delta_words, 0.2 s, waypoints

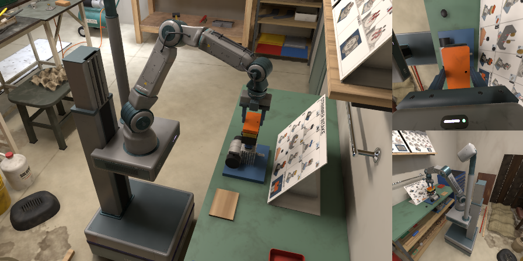R 220 759 986, 0 100 1, 96 0 -28, 58. Base. Camera 987, 0 63 77, 100 0 0

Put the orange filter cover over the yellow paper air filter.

R down 5 close 5 B500500500
